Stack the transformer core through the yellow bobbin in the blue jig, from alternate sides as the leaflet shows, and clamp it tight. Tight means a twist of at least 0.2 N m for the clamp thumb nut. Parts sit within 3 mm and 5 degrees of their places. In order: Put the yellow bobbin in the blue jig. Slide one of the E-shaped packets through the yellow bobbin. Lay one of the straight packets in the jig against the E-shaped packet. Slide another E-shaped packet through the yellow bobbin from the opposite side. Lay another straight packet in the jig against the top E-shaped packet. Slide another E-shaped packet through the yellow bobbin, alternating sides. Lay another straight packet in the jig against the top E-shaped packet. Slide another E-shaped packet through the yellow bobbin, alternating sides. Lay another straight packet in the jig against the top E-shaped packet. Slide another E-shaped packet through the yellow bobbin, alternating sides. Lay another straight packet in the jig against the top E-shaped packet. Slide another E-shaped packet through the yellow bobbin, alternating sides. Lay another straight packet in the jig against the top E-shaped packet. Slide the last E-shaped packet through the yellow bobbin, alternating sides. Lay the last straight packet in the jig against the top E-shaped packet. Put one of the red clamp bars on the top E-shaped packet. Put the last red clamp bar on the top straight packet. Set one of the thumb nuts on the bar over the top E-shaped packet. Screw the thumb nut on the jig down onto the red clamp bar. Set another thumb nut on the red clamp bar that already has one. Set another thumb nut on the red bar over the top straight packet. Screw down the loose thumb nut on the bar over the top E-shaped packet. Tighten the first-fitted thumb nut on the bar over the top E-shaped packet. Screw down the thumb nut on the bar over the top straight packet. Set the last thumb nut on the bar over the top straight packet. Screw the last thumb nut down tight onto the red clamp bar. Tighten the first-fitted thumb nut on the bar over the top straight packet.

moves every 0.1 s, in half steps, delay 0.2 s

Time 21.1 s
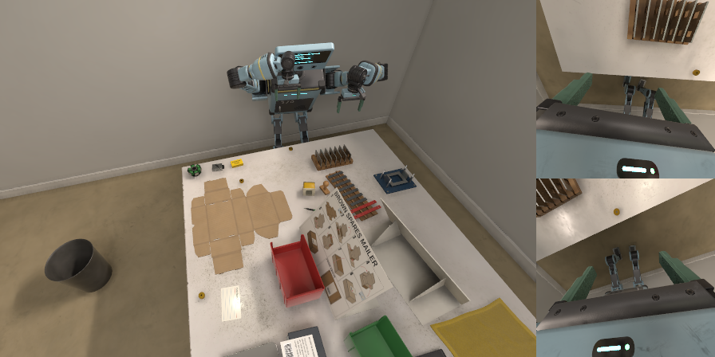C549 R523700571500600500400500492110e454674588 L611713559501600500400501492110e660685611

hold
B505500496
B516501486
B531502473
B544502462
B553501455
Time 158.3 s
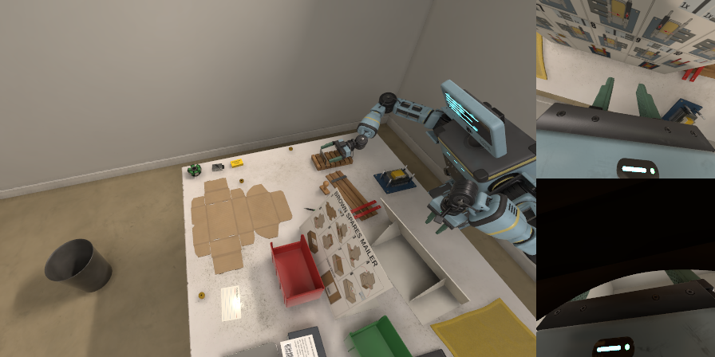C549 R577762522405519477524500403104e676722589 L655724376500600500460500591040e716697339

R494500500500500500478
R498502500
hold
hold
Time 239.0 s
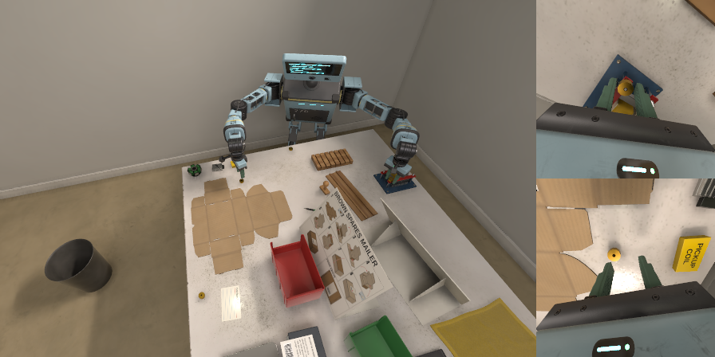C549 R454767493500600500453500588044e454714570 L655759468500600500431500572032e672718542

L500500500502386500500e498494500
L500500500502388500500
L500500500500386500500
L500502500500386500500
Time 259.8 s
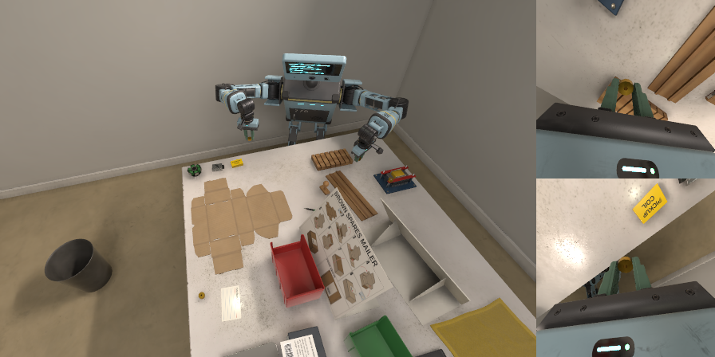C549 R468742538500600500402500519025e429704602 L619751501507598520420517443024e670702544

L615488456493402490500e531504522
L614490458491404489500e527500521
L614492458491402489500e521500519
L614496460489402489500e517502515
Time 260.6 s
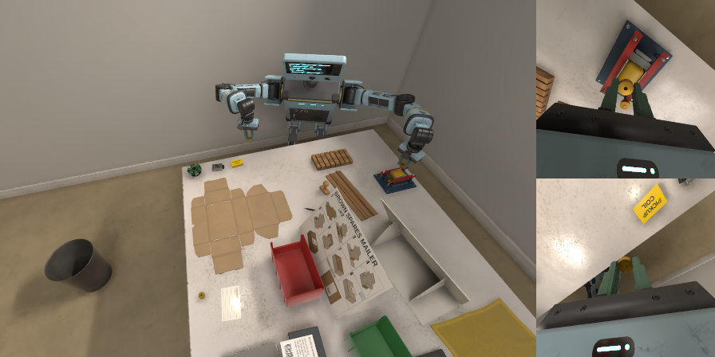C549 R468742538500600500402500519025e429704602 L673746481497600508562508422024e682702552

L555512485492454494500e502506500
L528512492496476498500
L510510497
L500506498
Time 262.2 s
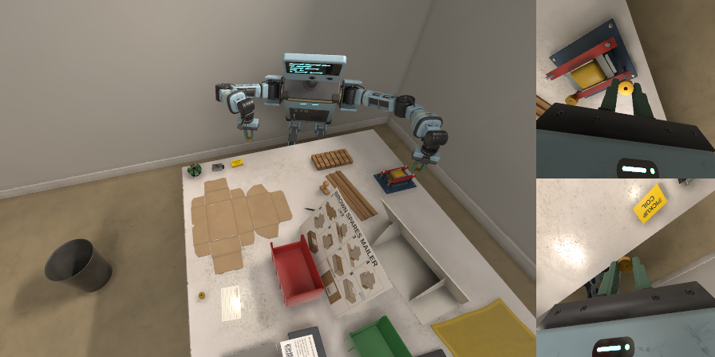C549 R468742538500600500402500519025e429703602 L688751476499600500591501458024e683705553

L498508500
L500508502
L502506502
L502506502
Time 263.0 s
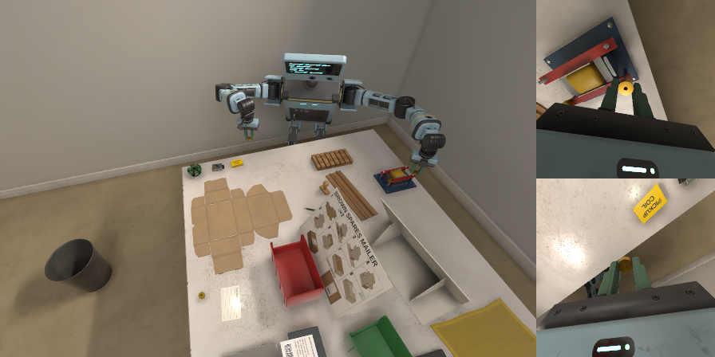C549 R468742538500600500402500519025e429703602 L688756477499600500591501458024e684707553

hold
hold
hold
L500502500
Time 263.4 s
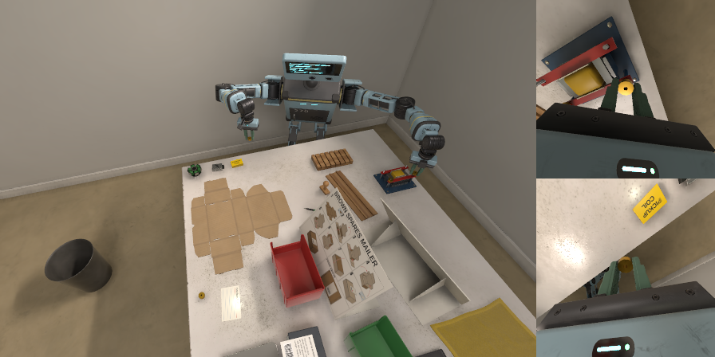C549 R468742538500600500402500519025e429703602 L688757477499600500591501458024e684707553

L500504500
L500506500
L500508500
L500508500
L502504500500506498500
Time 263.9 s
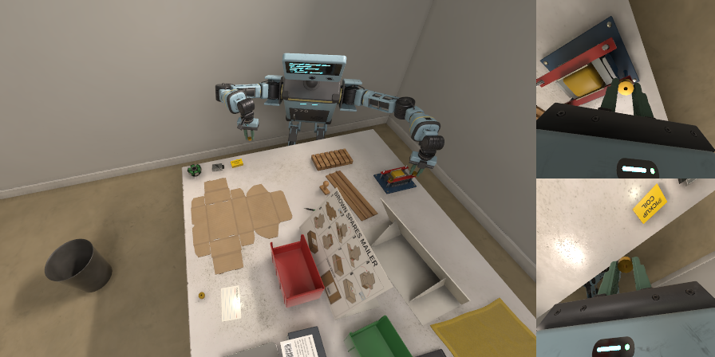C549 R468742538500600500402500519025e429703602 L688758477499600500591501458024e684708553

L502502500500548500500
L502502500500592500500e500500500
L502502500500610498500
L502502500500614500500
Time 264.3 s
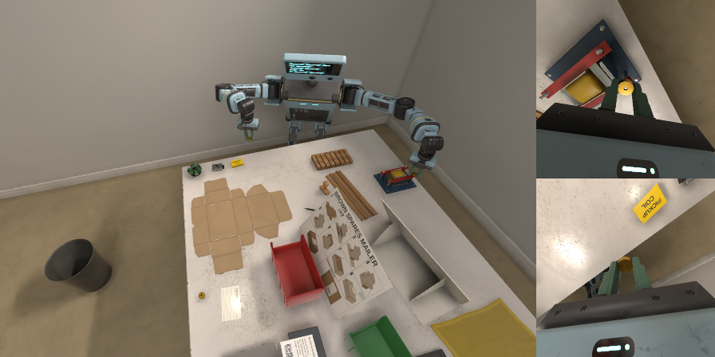C549 R468742538500600500402500519025e429703602 L688759477500600500578501437024e684709553

L502502500500616500500e502502504
L502502500500616500500
L502502500500614500500
L502502500500616500500e502502504
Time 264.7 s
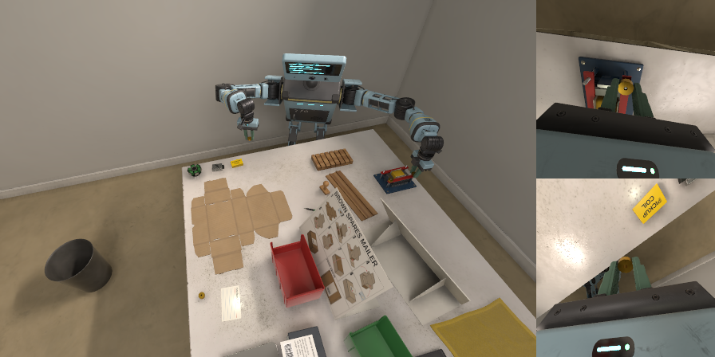C549 R468742538500600500402500519025e429704602 L688759477500600500502500400024e684709553

L502502500500616498500
L502502500500614500500
L502502500500614500500e500498502
L502502500500614500500
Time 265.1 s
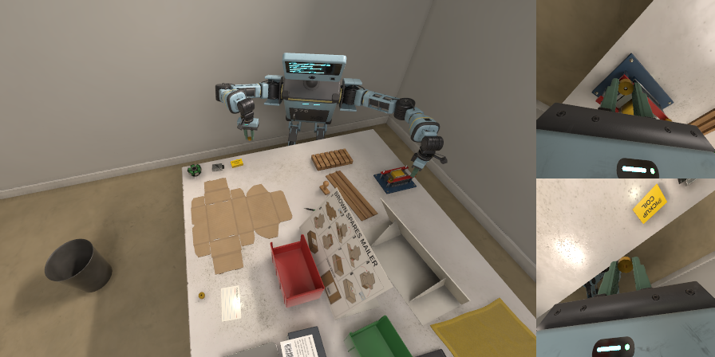C549 R468741538500600500402500519025e429703602 L688759477500600500424500435024e685709553

L502502500500616500500
L502502500500616500500
L502502500500614498500e500498500
L502502498500614500500
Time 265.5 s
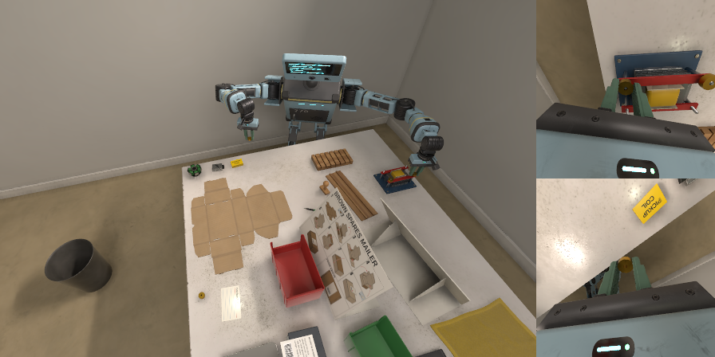C549 R468742538500600500402500519025e429704602 L688759477500600500401499516024e685710553

L502502498500616500500
L502502498500614500500
L502502500500614500500e500498502
L502502500500614500500
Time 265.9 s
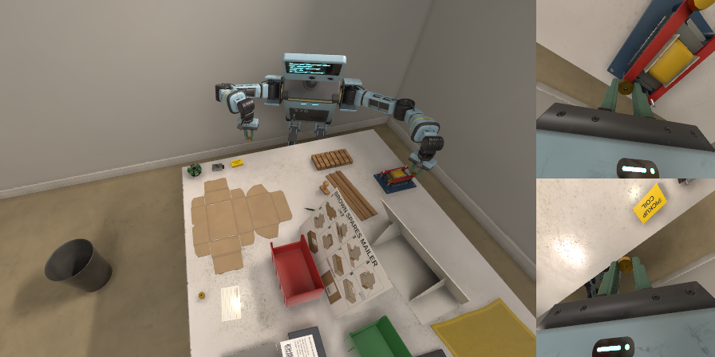C549 R468742538500600500402500519025e429703602 L688759477500600500449499586024e685710553

L502502498500614500500
L500502498500616500500
L500502500500616500500e500500502
L500502500500614500500
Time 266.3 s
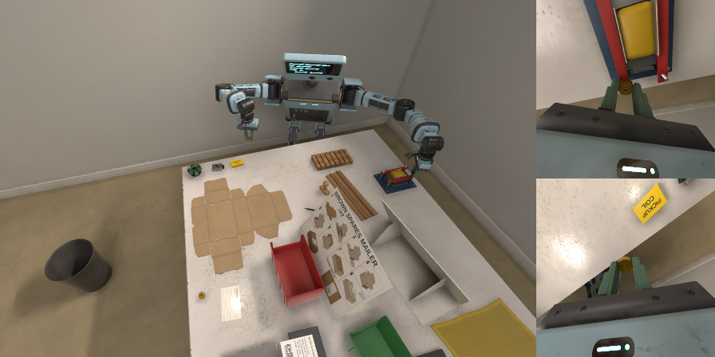C549 R468742538500600500402500519025e429703602 L688759477500600500522500598024e685711553

L500502500500614500500
Re500502500 L500502500500606500500e502500502
L500502500500568500500
hold
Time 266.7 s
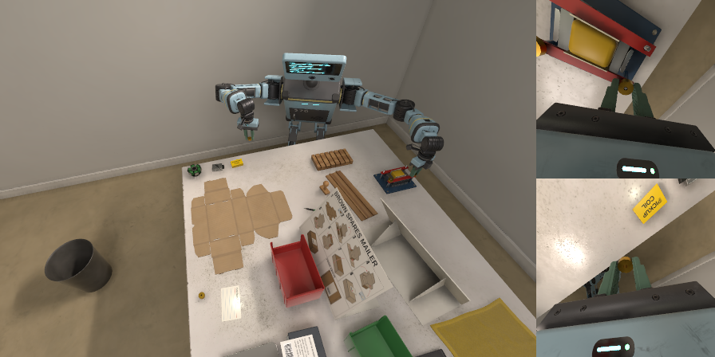C549 R468742538500600500402500519025e429703602 L688759477500600500589500546024e685711553

L502502500500504500500
hold
hold
L500502500500500500510
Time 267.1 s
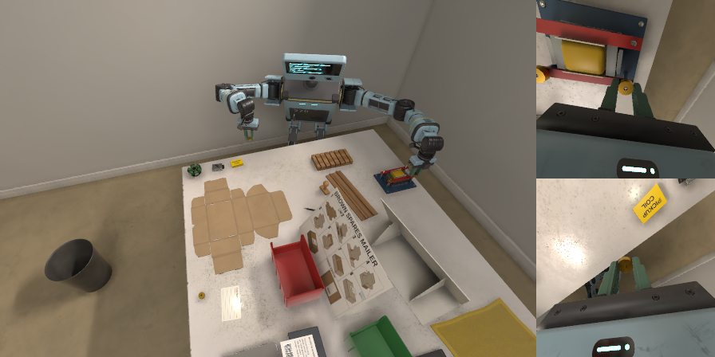C549 R468742538500600500402500519025e429704602 L688759477500600500599500517024e684711553

L500502500500500500508
hold
hold
L500500500498492500500
L500500500498452500500
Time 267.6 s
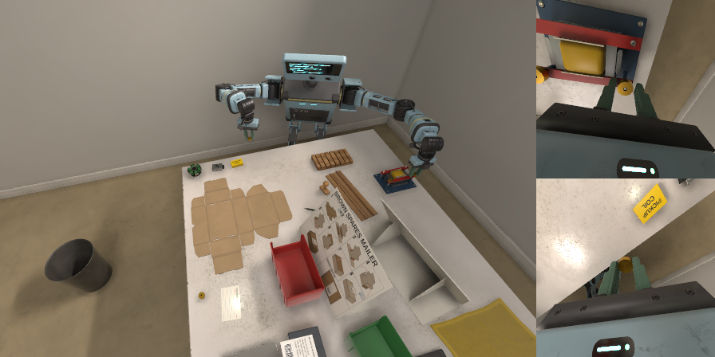C549 R468742538500600500402500519025e429704602 L688760477500600501599500517032e685711553

L500498500500408500500
L500498500500390500500e496494496
L500500500500386500500
L500500500500386500500
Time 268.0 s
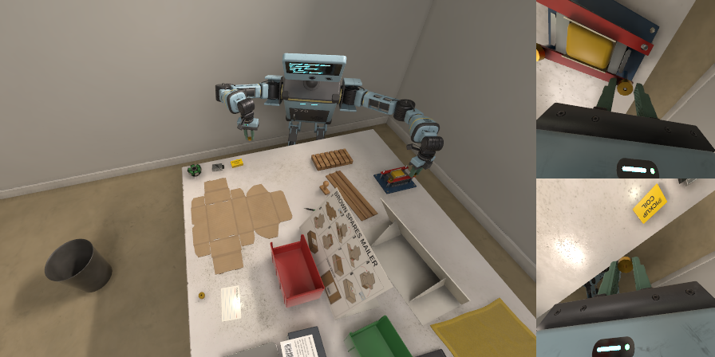C549 R468741538500600500402500519025e429704602 L688759477500600500586500550032e685712553

L500500500500386500500e498496500
L500500500500386500500
L498498500500388502500
L500500500500388502500e498494500
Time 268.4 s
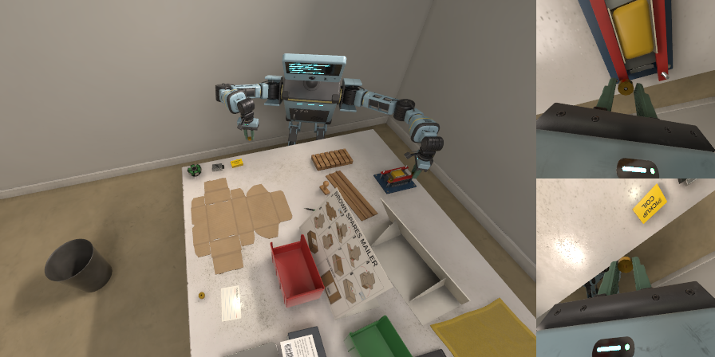C549 R468741538500600500402500519025e429704602 L688760477500600500517500598032e685711553

L500500500500386500500
L500498500500388500500
L500500502500388500500
L502500500500386500500
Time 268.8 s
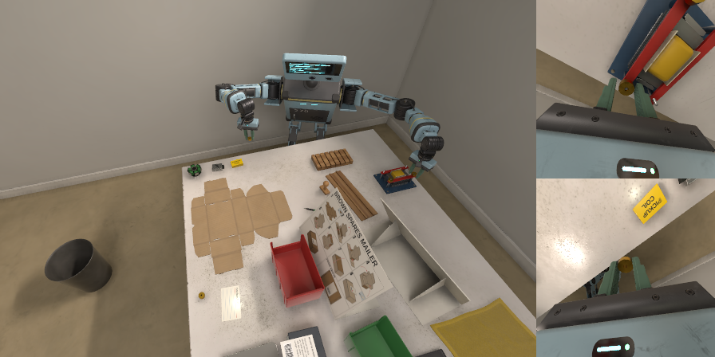C549 R468742538500600500402500519025e429704602 L688759477500600500446500584032e685710553

L500500500500386500500e498494500
L500500500500386500500
L500500500500386500500
L500502500500386502500
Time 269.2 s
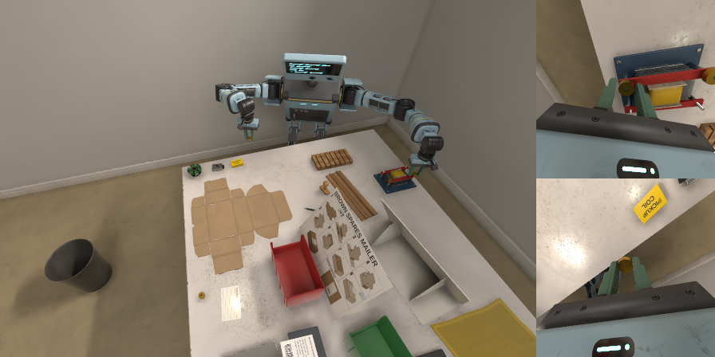C549 R468741538500600500402500519025e429704602 L688759477500600500400500503032e685710553

L500500500500386500500e498494502
L500498500500388500500
L498498500498388500500
L500500500498388500500e502496500
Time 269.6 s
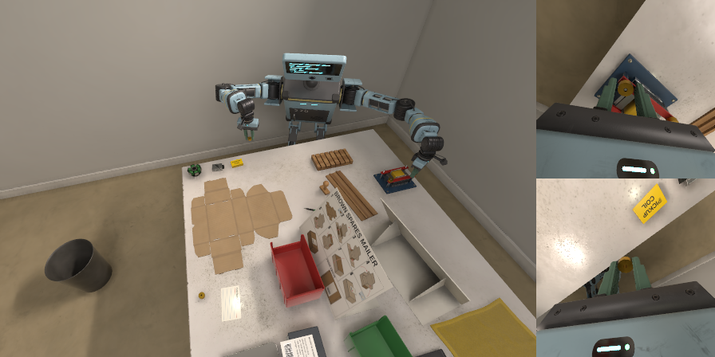C549 R468742538500600500402500519025e429704602 L688759477500600500433500425032e684709553

L502502500500386500500
L500500500500386502500
L500500500500386500500e498496500
L500500500500388500500
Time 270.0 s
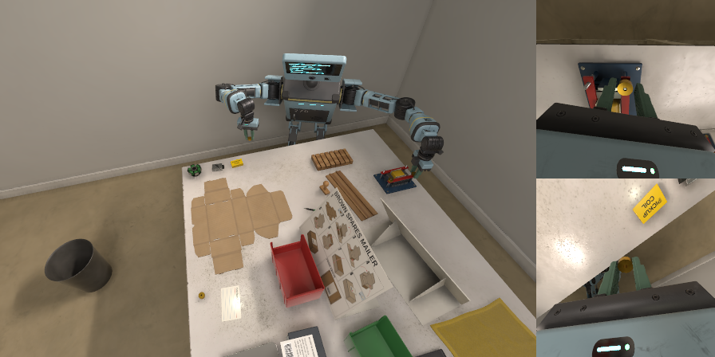C549 R468741538500600500402500519025e429704602 L688759477500600500502500400032e684709553

L500500500500396500468
L500500500500434500500
L502500498498476500500
hold
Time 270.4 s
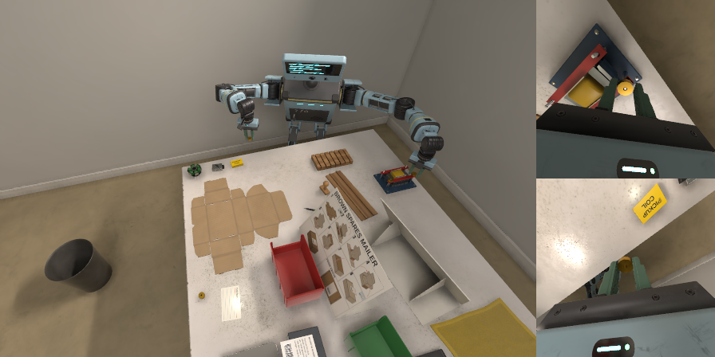C549 R468742538500600500402500519025e429704602 L688759477500600501582501443025e684709553

L502500498498508500500
L502500498500548500500e498496502
L500500498500592500500
L500500498500612500500
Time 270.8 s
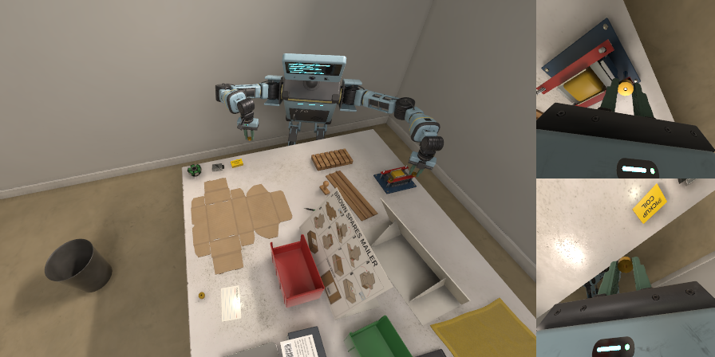C549 R468742538500600500402500519025e429704602 L688759477500600500587501450024e684709553

L502500500500616500500e502502504
L502500500500616500500
L500500500500614500500
L500500500500612500500e500500502
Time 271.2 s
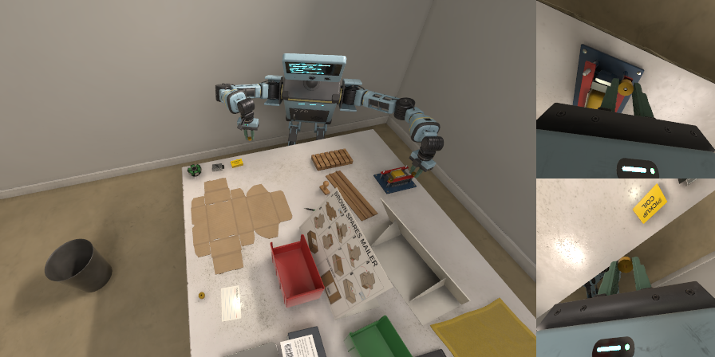C549 R468742538500600500402500519025e429704602 L688759477500600500529501404024e684709553

L500500500500614500500
L500500500500614500500
L500500500500612500500e500500502
L500500500500614500500
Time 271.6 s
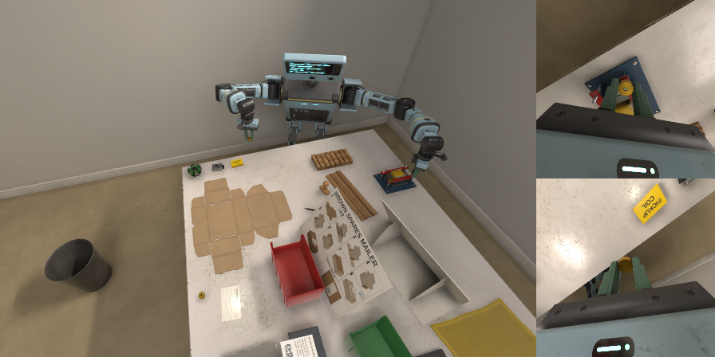C549 R468742538500600500402500519025e429704602 L688759477500600500445500416024e684709553

L500500500500614500500
L502500500500612500500
L502500500500614500500e500500502
L502500500500612500500
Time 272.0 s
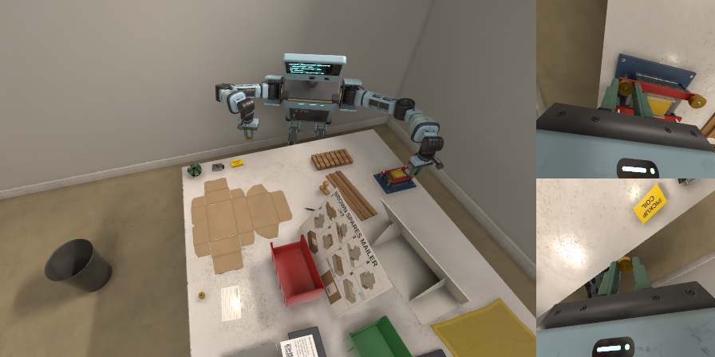C549 R468742538500600500402500519025e429704602 L688759477500600500403500476024e685710553

L502500500500612500500
L502500500500614500500e500500500
L502500500500614500500
L502500500500612500500
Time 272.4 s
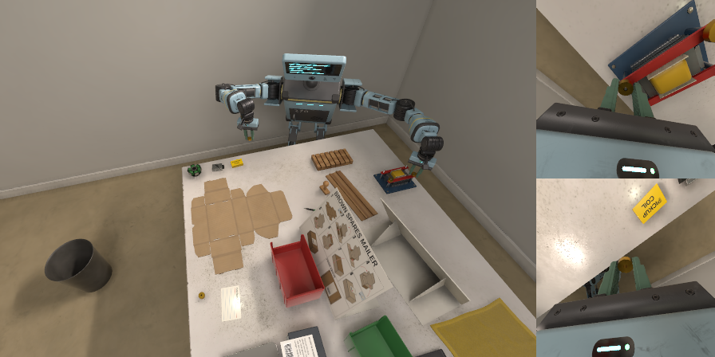C549 R468742538500600500402500519025e429704602 L688759477500600500425500566024e685711553

L502500500500612500500e500498502
L502500500500612500500
L502500500500614500500
L502500500500612500500
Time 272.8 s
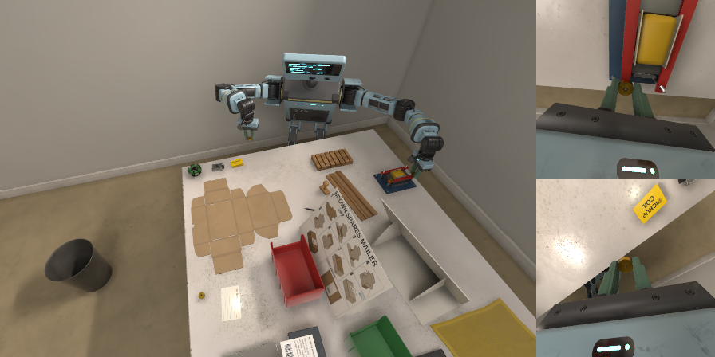C549 R468742538500600500402500519025e429703602 L688759477500600500501500600024e685711553

L502500500500612500500e498498502
L502500500500614500500
L502500498500604500500
L502500498500564500500
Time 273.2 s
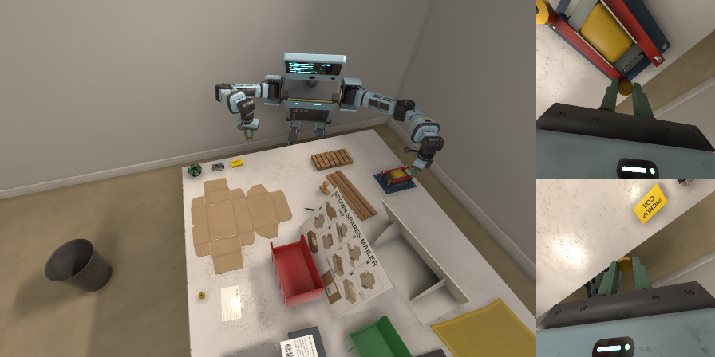C549 R468742538500600500402500519025e429703602 L688759477500600500577500564024e685711553

hold
L502500500498504500500
hold
hold
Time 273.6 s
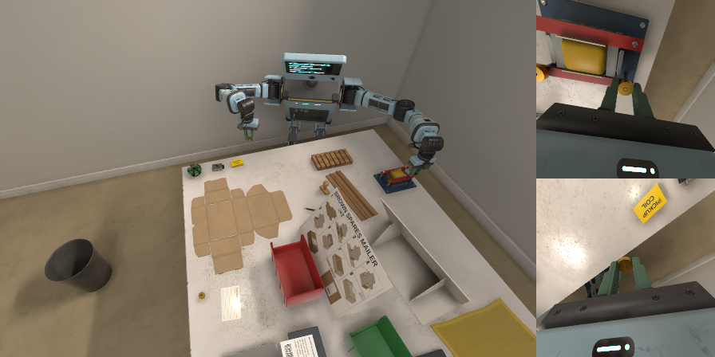C549 R468742538500600500402500519025e429703602 L688759477499600500598500520024e685712553

L500500498500498500510
L500500498500498500507
L500500500500492500500
Re500502500 L500500500500452500500e500494502
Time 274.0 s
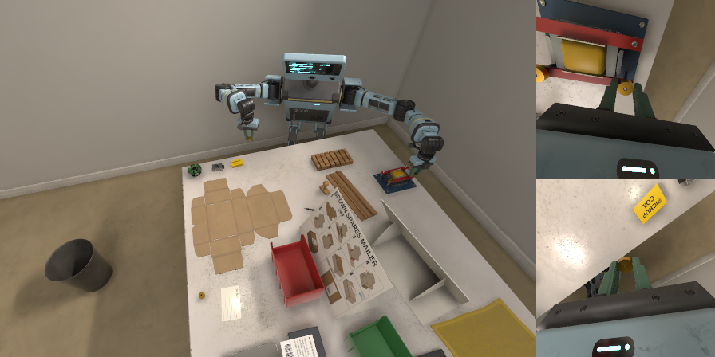C549 R468742538500600500402500519025e429703602 L688759477500600500598500519034e685712553

L500500500500410500500
L500498500500390500500
L500500500500386500500e500498504
L500502500500386500500
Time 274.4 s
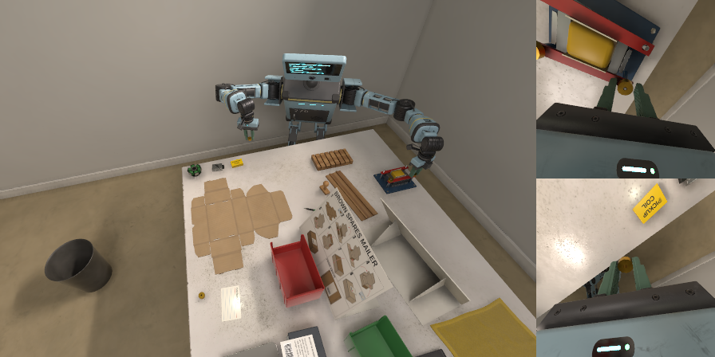C549 R468742538500600500402500519025e429704602 L688759477500600500586500552031e685711553

L498500500500388500500
L500500500500388500500e498494500
L500500500500388500500
L500498500500388500500
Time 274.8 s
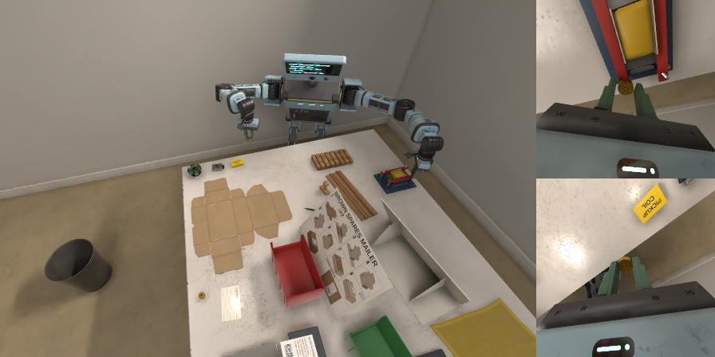C549 R468742538500600500402500519025e429704602 L688759477500600500516500599031e685711553

L500500502500388500500
L500500500500386500500e500498504
L500500500500386500500
L500500500500388502500e498494500
